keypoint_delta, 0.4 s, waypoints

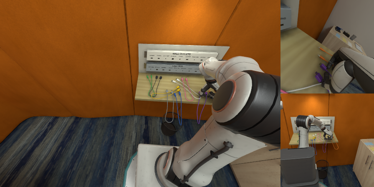R 490 537 447, -5 100 4, 99 5 -11, 4, tips 25 48 155, 25 85 157, 9 62 105, -14 57 93, -30 56 85. Base. Camera 1418, 0 74 67, 100 0 0

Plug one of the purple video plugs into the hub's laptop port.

R500500500505501501496500502t500505500i501495500m500500500r500501500l501500500 B500500500
